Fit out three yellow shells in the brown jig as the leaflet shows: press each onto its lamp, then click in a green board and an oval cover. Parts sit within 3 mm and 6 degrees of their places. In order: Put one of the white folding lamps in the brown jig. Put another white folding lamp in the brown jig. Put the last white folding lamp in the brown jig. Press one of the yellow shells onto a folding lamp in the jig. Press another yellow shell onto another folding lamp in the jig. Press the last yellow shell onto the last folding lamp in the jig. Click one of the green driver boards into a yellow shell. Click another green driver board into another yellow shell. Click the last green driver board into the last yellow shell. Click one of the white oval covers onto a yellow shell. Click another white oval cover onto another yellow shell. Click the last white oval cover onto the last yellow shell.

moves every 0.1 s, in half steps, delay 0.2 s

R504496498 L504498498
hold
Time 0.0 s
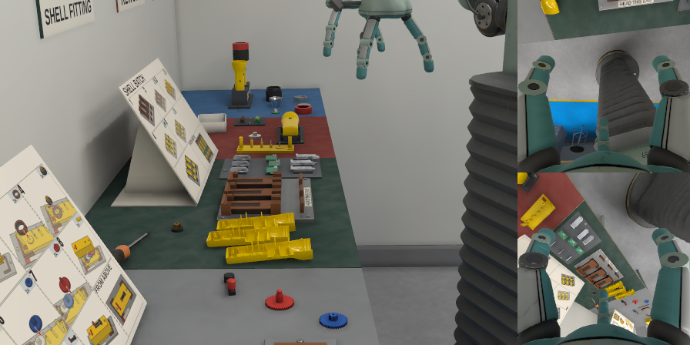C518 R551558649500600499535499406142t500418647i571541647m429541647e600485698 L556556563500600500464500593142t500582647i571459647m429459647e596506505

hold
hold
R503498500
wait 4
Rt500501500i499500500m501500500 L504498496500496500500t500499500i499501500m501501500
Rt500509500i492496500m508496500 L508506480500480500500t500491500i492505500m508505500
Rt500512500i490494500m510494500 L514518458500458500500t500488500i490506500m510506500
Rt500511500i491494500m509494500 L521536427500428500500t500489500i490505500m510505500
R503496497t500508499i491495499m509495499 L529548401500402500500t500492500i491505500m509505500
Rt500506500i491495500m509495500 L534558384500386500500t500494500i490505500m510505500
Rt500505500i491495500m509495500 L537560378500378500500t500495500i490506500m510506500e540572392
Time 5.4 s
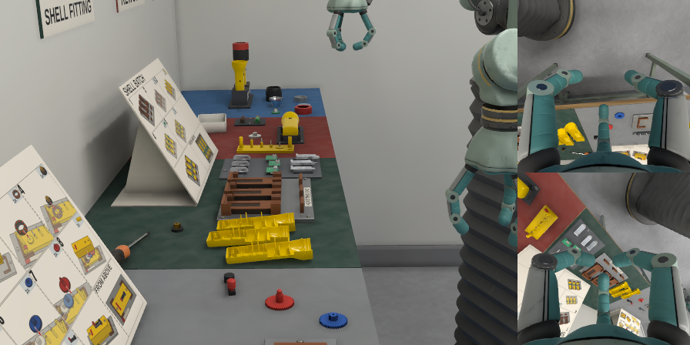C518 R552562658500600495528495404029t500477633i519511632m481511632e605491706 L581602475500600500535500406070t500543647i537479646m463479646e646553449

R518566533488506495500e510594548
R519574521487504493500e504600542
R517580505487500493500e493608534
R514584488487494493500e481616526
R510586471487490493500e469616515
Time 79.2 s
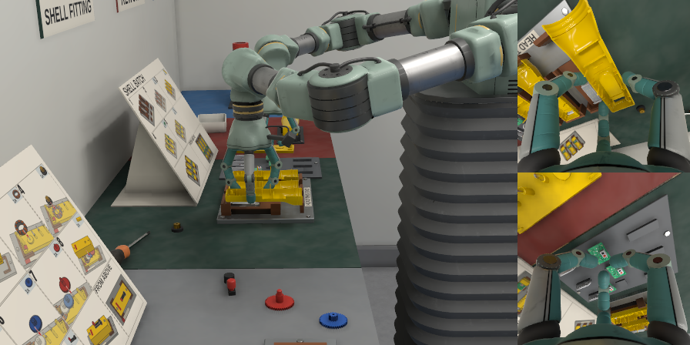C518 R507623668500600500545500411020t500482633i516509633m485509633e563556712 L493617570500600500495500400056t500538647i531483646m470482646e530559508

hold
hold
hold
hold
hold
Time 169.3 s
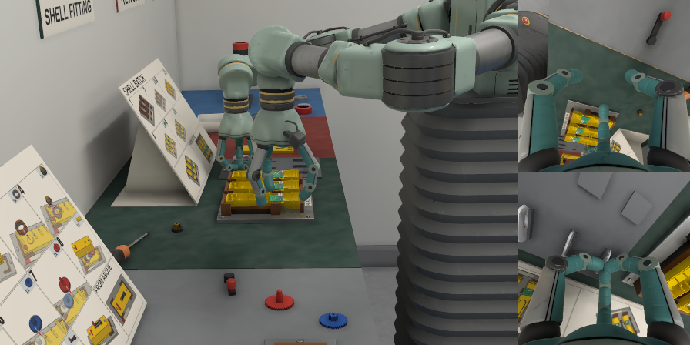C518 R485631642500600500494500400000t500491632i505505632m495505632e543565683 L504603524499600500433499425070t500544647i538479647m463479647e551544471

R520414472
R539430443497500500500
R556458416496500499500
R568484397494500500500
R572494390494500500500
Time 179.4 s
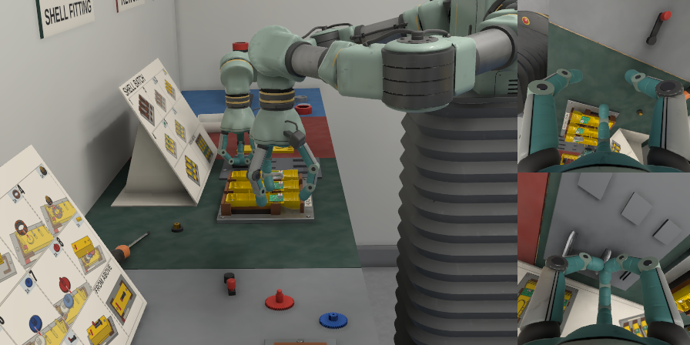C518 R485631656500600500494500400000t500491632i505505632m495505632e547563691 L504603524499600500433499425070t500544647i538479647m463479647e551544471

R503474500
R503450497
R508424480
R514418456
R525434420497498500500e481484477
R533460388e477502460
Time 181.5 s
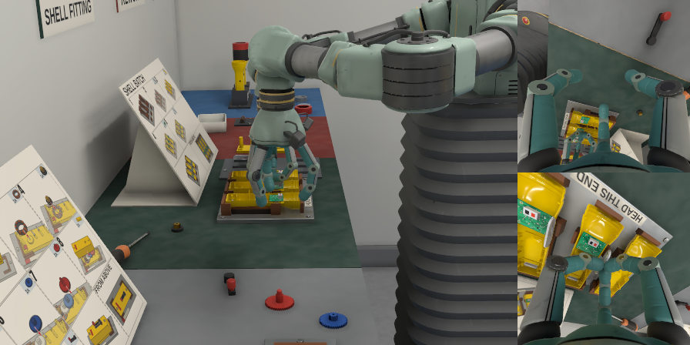C518 R504621590500600494495494400000t500491632i505505632m495505632e535565657 L504603524499600500433499425070t500544647i538479647m463479647e551544471

hold
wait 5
R503508503
R503516503
R502522504
R502520504
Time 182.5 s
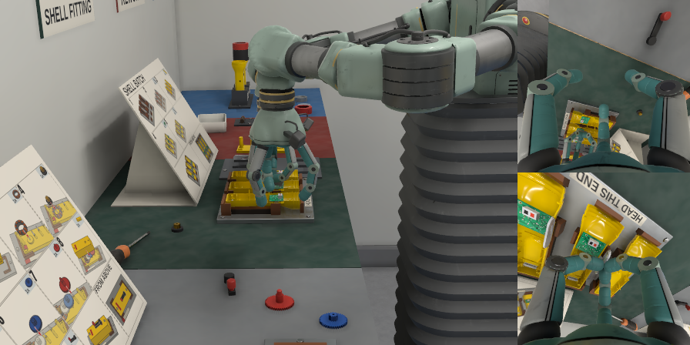C518 R504621590500600494495494400000t500491632i505505632m495505632e535565657 L504603524499600500433499425070t500544647i538479647m463479647e551544471

R501520501
R503520500
R503524500
R503528500
R503530500501500499500
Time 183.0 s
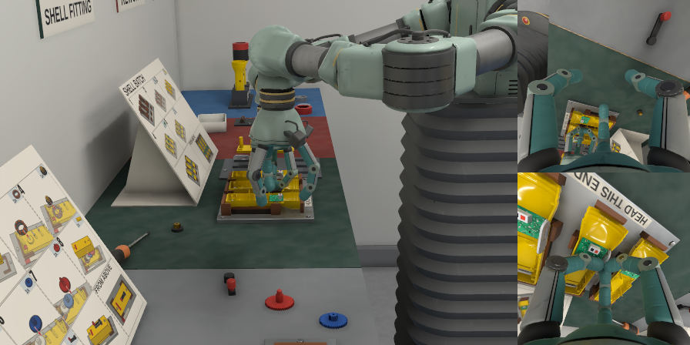C518 R504625590499600494495494400000t500491632i505505632m495505632e536567657 L505603524499600500433499425070t500544647i538479647m463479647e551544471

hold
hold
Rt500521482
hold
hold
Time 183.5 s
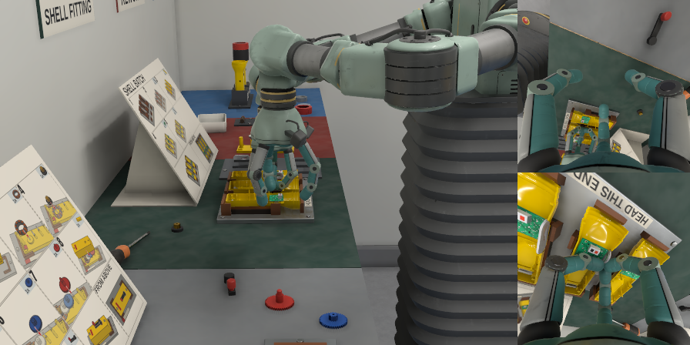C518 R504625590499600496494495400000t500491631i505506631m495506632e535567656 L505603524499600500433499425070t500544647i538479647m463479647e551544471

R504518501
R503508503
R503502503497498497500
R503496503497498494500
R503494503
R503492503497500494500
hold
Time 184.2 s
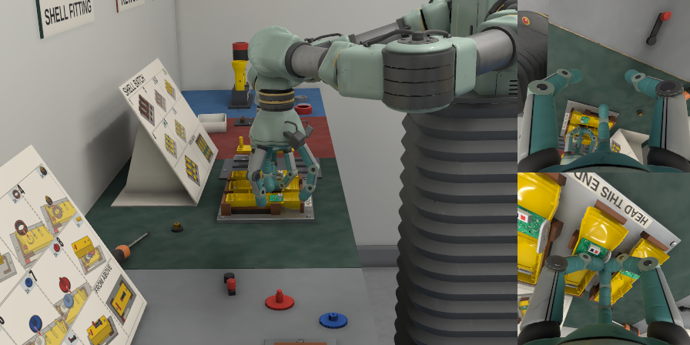C518 R504625590500600495495495400000t500491632i505506632m495505632e535567656 L504603524499600500433500425070t500544647i538479647m463479647e551544471

R503494503
hold
hold
hold
hold
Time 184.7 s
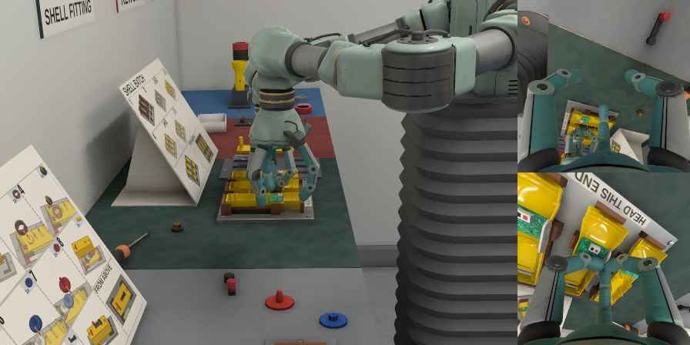C518 R504624590503600494494494400000t500491632i505506632m495505632e535566657 L504603524499600500433499425070t500544647i538479647m463479647e551544471

hold
hold
hold
R503498503
hold
hold
hold
R503496503
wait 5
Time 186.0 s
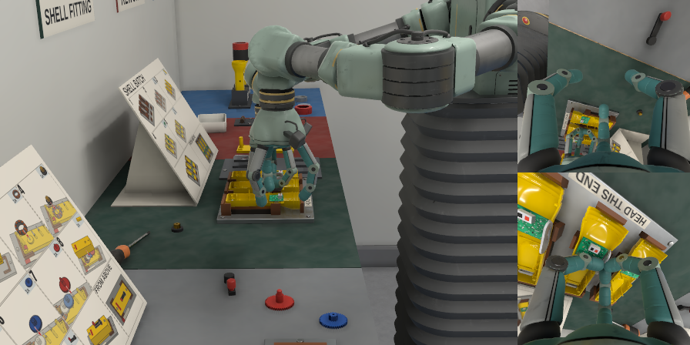C518 R504624591503600494494494400000t500491632i505506632m495505632e535566657 L504603524499600500433500425070t500544647i538479647m463479647e551544471

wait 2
R501500501500500503500
R503502500500500506500t500517487i481487480m520487479
Rt500506496i492495494m508495494
Rt500499500i501500500m499500500
R503498503500500503500t500498500i502501500m498501500
Rt500496500i503502500m497502500
Rt500496500i503502500m497502500
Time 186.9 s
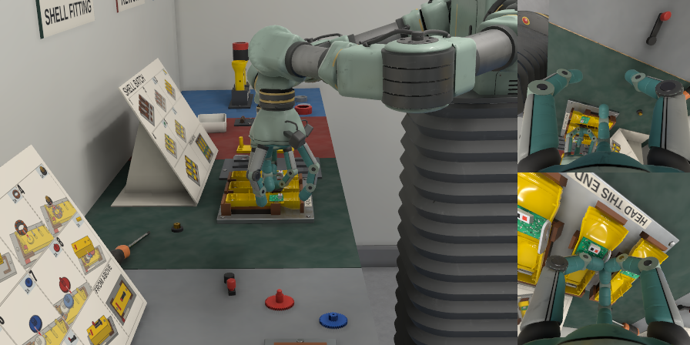C518 R504624590500600494495494400000t500491632i506506632m495506632e535567657 L504603524499600500433499425070t500544647i538479647m463479647e551544471

Rt500493500i505502500m494502500
Rt500496500i505501500
hold
Rm498500500
R501494501
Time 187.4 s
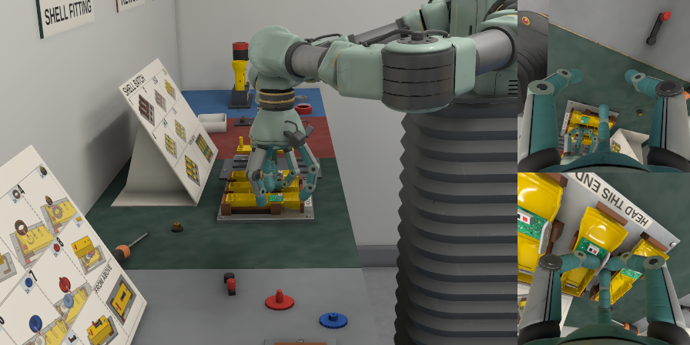C518 R504625591500600494495494400013t500484632i511508632m489508632e536567658 L504603524499600500433499425070t500544647i538479647m463479647e551544471

R501476501
R500458508
R494452541
R486462580501500499500
R477476615503500500500
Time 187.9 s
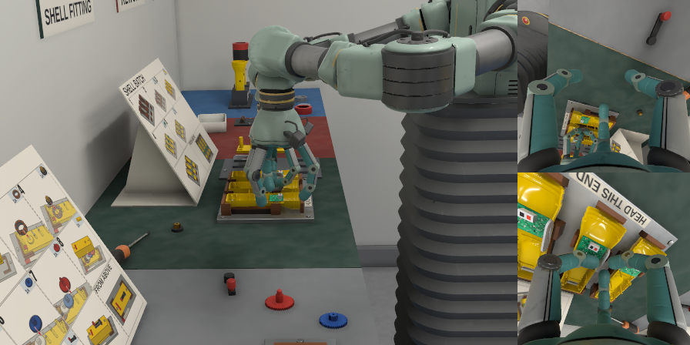C518 R504622591500600494495494400015t500484632i513508632m487508632e535565658 L504603524499600500433500425070t500544647i538479647m463479647e551544471

R474488634
R474494640503500500500
R473496641
R473496641504500498500
R473498641
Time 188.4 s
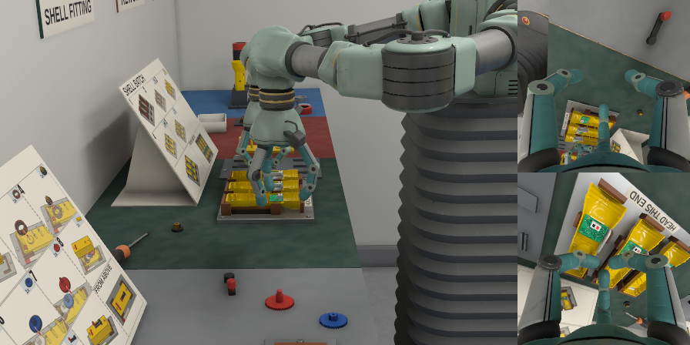C518 R499617611500600496495496400016t500484632i513508632m487508632e538561674 L504603524499600500433499425070t500544647i538479647m463479647e551544471

R473498641
R473498641503500500500
R473498641504500501500
R472498638504500501500
R474502637
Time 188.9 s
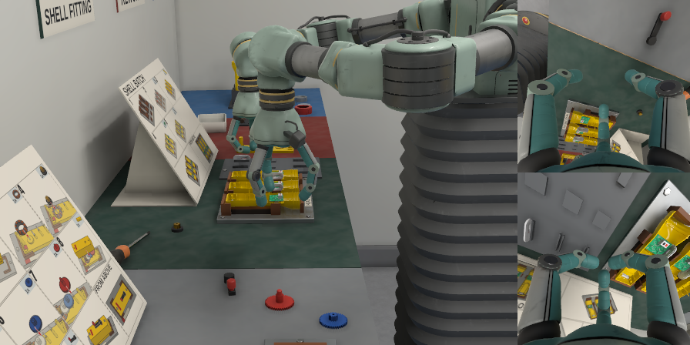C518 R493617639500600497495497400016t500484632i513508632m487508632e544557690 L504603524499600500433499425070t500544647i538479647m463479647e551544471

R475508630503500500500
R482524598
R491538560503500500500
R498536526
hold
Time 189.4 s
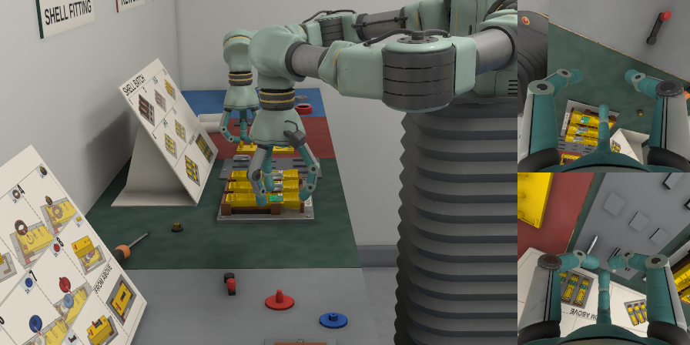C518 R487619666500600499495499400015t500484632i513508632m487508632e550555699 L504603524499600500433499425070t500544647i538479647m463479647e551544471

hold
hold
hold
hold
hold
hold
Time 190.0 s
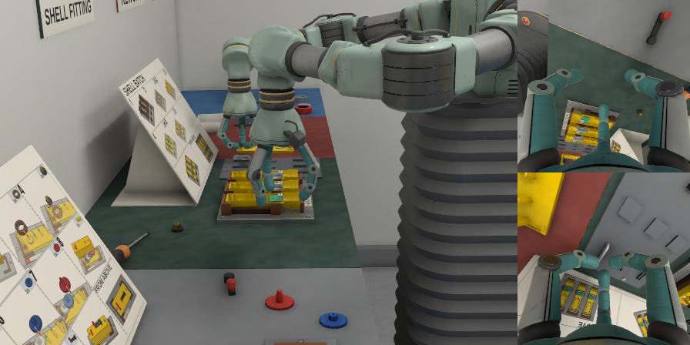C518 R486624669500600500495500400015t500484632i513508632m487508632e551557699 L504603524499600500433499425070t500544647i538479647m463479647e551544471

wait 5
R501498499
hold
hold
hold
R501512499
R500528497500502500500
R500538497
R501536499
R500522500
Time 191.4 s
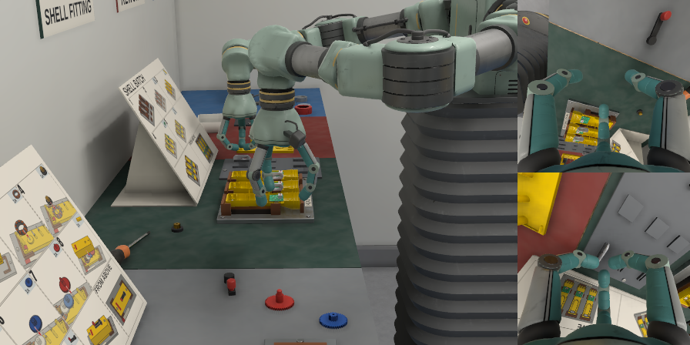C518 R486626668500600500495500400015t500484632i513508632m487508632e550558698 L504603524499600500433499425070t500544647i538479647m463479647e551544471

hold
hold
R503498500t500504500i497498500m503498500
Rt500505500m504497500
Rt500505500i496497500
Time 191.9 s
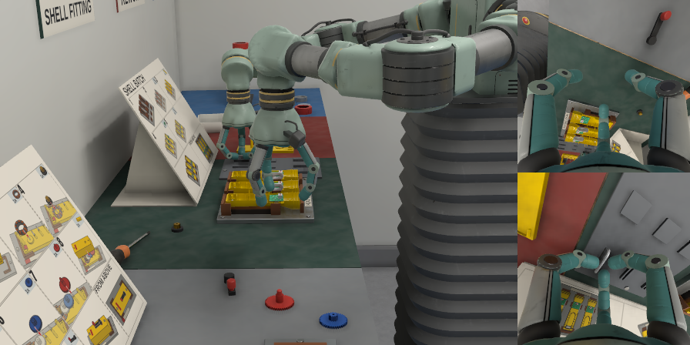C518 R486631668500600500494500400016t500484632i513508632m487508632e550561697 L504603524499600500433499425070t500544647i538479647m463479647e551544471

Rt500504500i496497500m504497500
Rt500504500m504497500
Rt500499500i496498500m501500500
Ri496497500
Ri495497499m499500499
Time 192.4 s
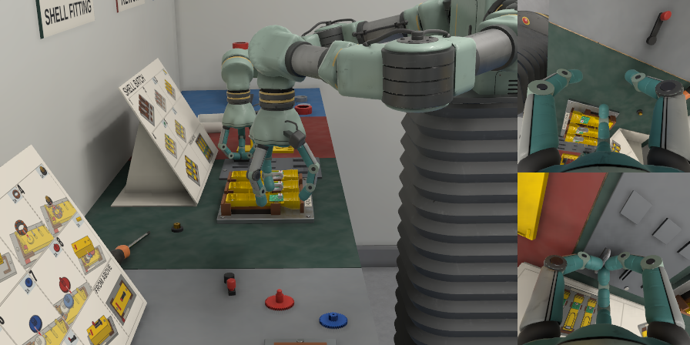C518 R486631668500600500494500400005t500490633i509505633m491505633e550561697 L504603524499600500433499425070t500544647i538479647m463479647e551544471

Rt500505497i495497496m506496496
Rt500514490i486492485m517490485
Rt500521483i479487474m525486474
Rt500521482i477485471m525485472
Rt500521482
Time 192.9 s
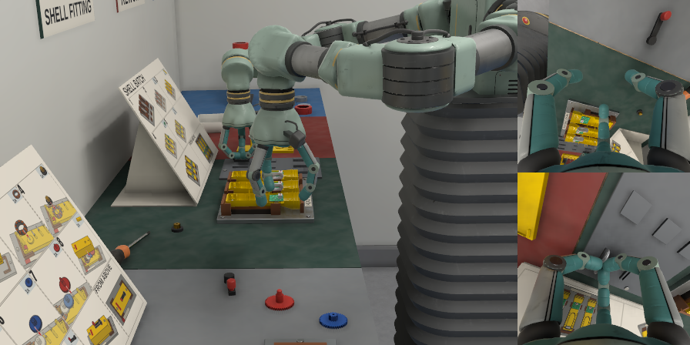C518 R486631668500600500494500400000t500490632i505504632m493504632e550561697 L504603524499600500433499425070t500544647i538479647m463479647e551544471

hold
hold
R503476500
R503452497
R505424483
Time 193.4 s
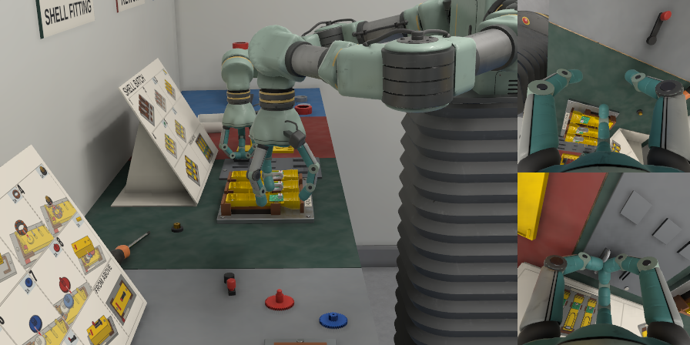C518 R486631668500600500494500400000t500490632i505504632m495504631e550561697 L504603524499600500433499425070t500544647i538479647m463479647e551544471

R510416460499500501500
R516432424
R522460392
R524484369497500500500
R525494362
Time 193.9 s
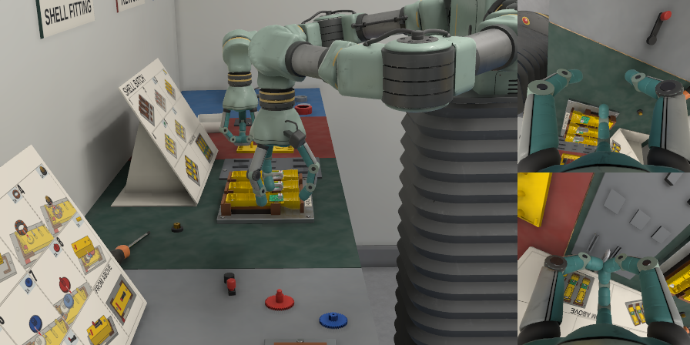C518 R487618661499600500494500400000t500490632i505504632m495504631e549555698 L505603524499600500433499425070t500544647i538479647m463479647e551544471

R525498359497500500500
R526498360497500500500
R526498360
R526498360497500500500
R526498360
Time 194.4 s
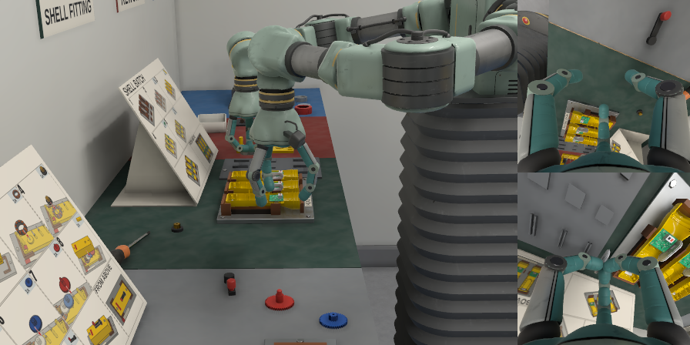C518 R492617634500600499494499400000t500490632i505504632m495504631e543556687 L504603524499600500433499425070t500544647i538479647m463479647e551544471

R526498360496500499500
R525496362
R525496362496500502500
R528496362496500502500
R528498362
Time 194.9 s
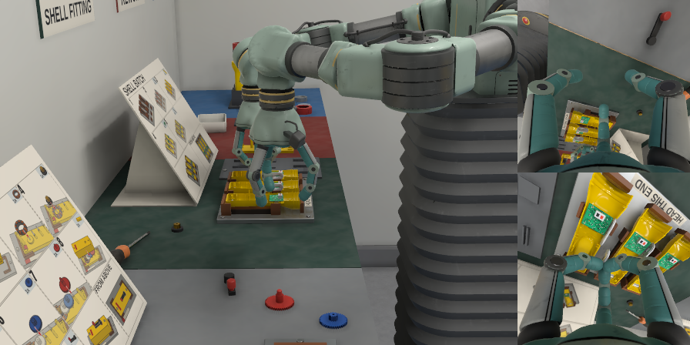C518 R497617605500600497494497400000t500490632i505504632m495504631e536559669 L504603524499600500433499425070t500544647i538479647m463479647e551544471

R526498363497500500500e490514381
R524500369497500500500
R522512394
R516522427
R510522463
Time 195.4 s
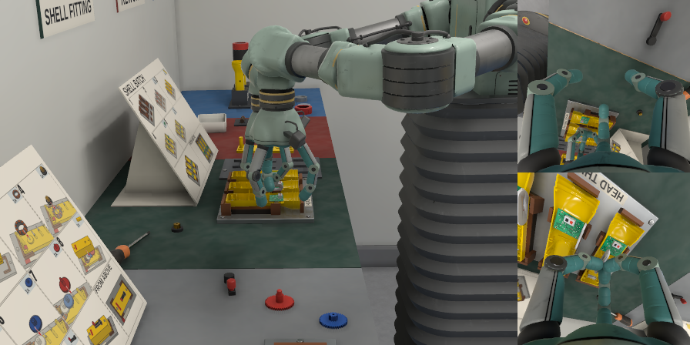C518 R502617578500600495494495400000t500490632i505504632m495504631e533561646 L504603524499600500433499425070t500544647i538479647m463479647e551544471

R505512486
hold
hold
hold
hold
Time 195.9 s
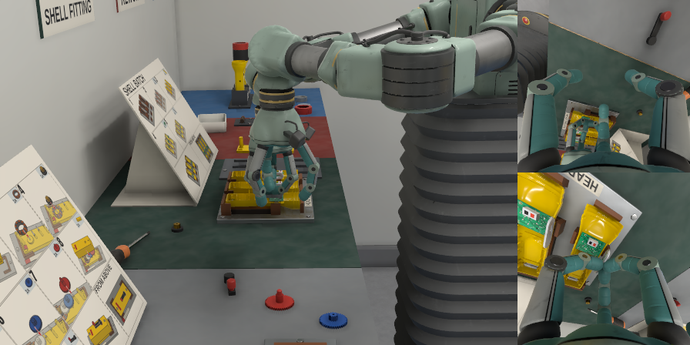C518 R503621570500600495494495400000t500490632i505504632m495504631e533563638 L504603524499600500433499425070t500544647i538479647m463479647e551544471

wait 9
R503506506
R503514506
R503520506
R503518503
R503518500
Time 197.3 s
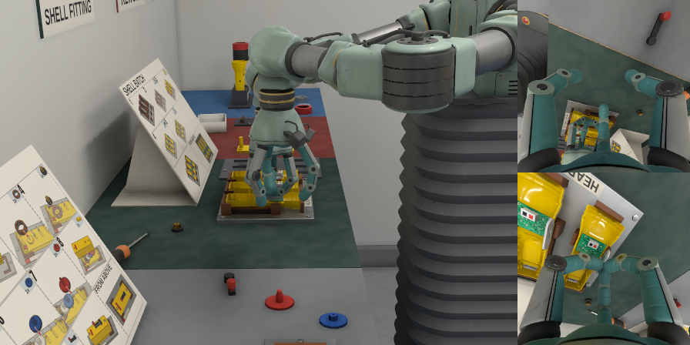C518 R503622571500600495494495400000t500490632i505504632m495504631e534564638 L504603524499600500433499425070t500544647i538479647m463479647e551544471

R503518500
R503522500
R503528503
R503526503
hold
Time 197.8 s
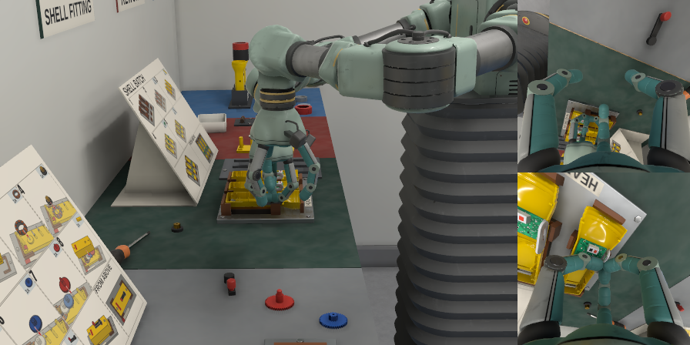C518 R503625570499600495494495400000t500490632i505504631m495505631e534566637 L505603524499600500433499425070t500544647i538479647m463479647e551544471

hold
R503516503
R503506503
R503500506
R503494506498498496500
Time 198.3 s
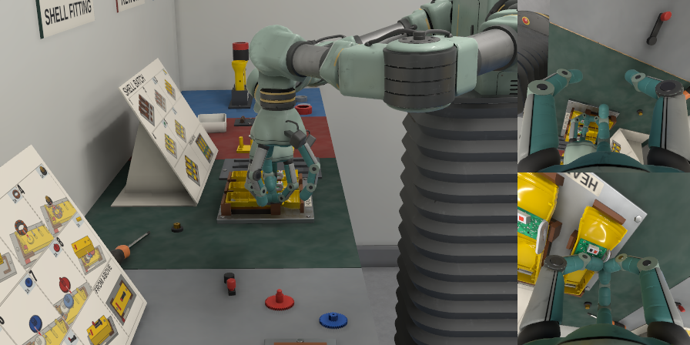C518 R503625570499600495494495400000t500490632i505505631m495505631e534566637 L505603524499600500433499425070t500544647i538479647m463479647e551544471

R503492506497500494500
R503490506497500494500
hold
hold
hold
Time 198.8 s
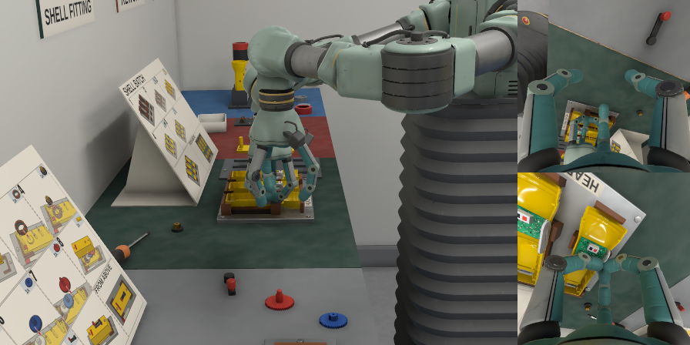C518 R503624571502600495494495400000t500490632i505504632m495505631e534565637 L504603524499600500433500425070t500544647i538479647m463479647e551544471

hold
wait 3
R504498501500500503500
R504500501500500506500t500516487i481488480m519488480
R504502501t500506496i492495494m508495494
Rt500499500i501500500m499500500
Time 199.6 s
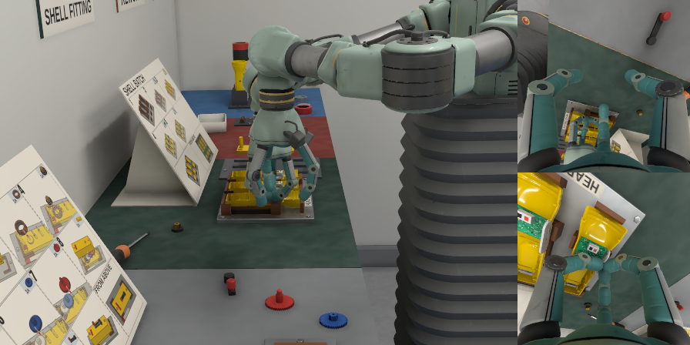C518 R503624571502600494494494400000t500490632i505504632m495505631e534565638 L504603524499600500433499425070t500544647i538479647m463479647e551544471

Rt500498500i502501500m498501500
Rt500496500i503502500m497502500
Rt500496500i503502500m497502500
Rt500494500i506503500m494503500
Rt500497500
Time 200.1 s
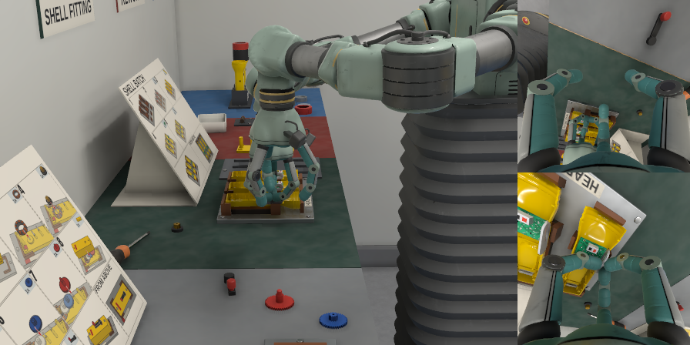C518 R503624571500600494494494400005t500487632i508506632m492506632e534566638 L504603524499600500433499425070t500544647i538479647m463479647e551544471

R501496501t500499500m496501501
hold
R501494501
R501478501
R503458506
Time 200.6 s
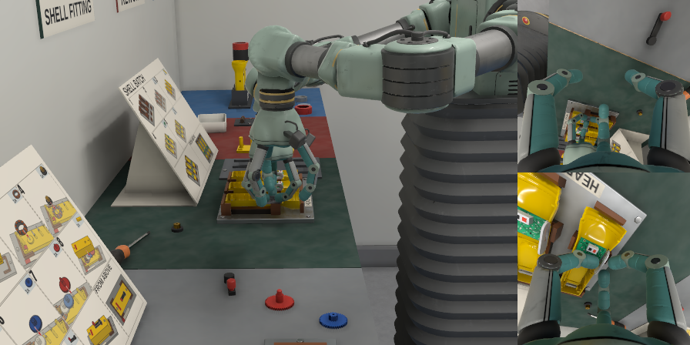C518 R503624571500600494494494400015t500484632i513508632m487508632e534566638 L504603524499600500433499425070t500544647i538479647m463479647e551544471

R504434523501500501500i501500500
R507424545t500496500i504502500m496502500
R511436579t500488500i511506500m489506500
R514458608t500484501i515508501m485508501
R517476628503500500500
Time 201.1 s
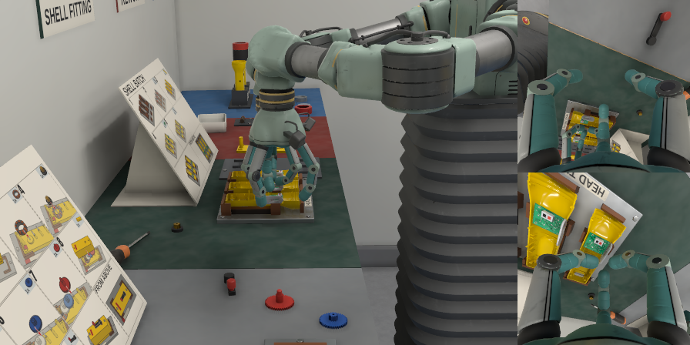C518 R503615574499600495494495400019t500482632i515509632m485509633e533560641 L504603524499600500433500425070t500544647i538479647m463479647e551544471

R519484635i507504501m493504501
R519484635t500498501
R519484635504500498500
R518484634
R518486634
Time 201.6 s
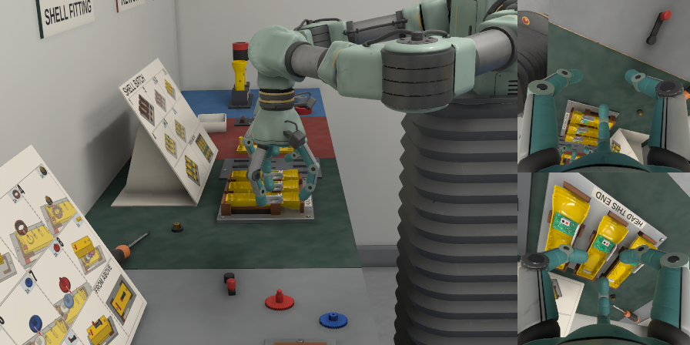C518 R506610599499600496494496400049t500467634i528517633m472516634e534557664 L504603524499600500433499425070t500544647i538479647m463479647e551544471

R518486634
R518486634503500500500
R519484635
R519484635504498498500
R518486634
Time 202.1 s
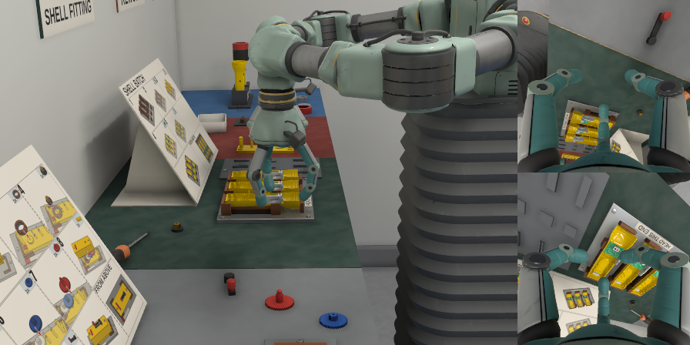C518 R509608626499600498494498400050t500467634i528517633m472516634e542554687 L504603524499600500433500425070t500544647i538479647m463479647e551544471

R517486628
R514488608503500500500
R512490584
R509492552
hold
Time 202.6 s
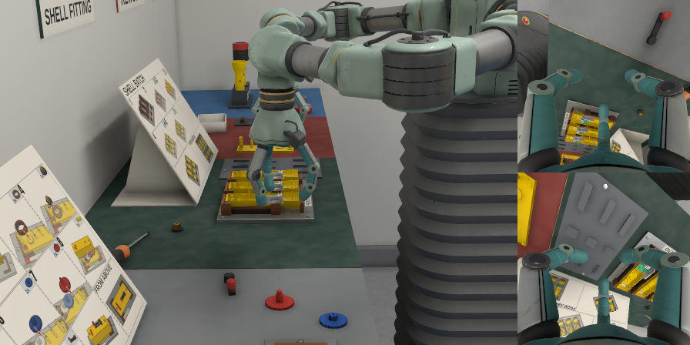C518 R511605651500600499495499400050t500467634i528517633m472516634e555550706 L504603524499600500433499425070t500544647i538479647m463479647e551544471

hold
R501498501
hold
hold
hold
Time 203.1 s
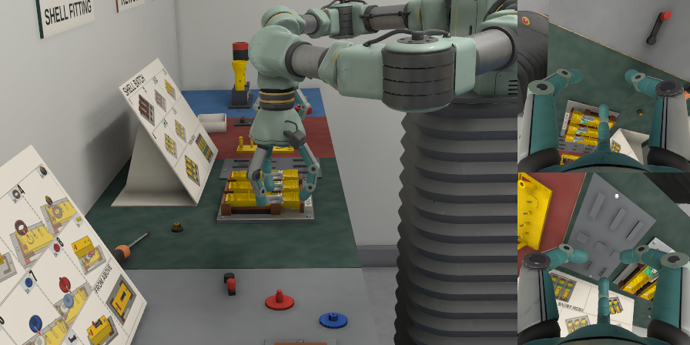C518 R512605656500600500495500400050t500467634i528517633m472516634e559549710 L504603524499600500433499425070t500544647i538479647m463479647e551544471

hold
R501498499
hold
hold
hold
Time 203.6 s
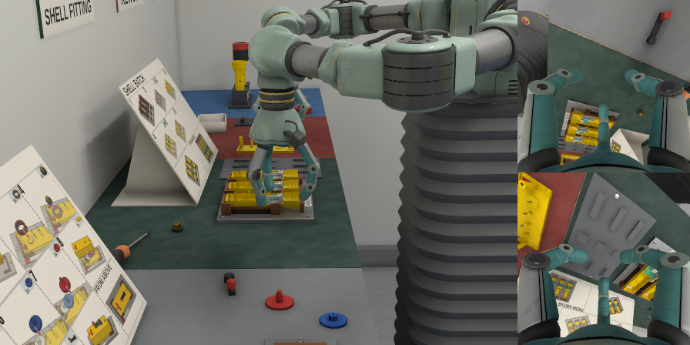C518 R512605656500600500494500400050t500467634i528517633m472516634e559549710 L504603524499600500433499425070t500544647i538479647m463479647e551544471

done
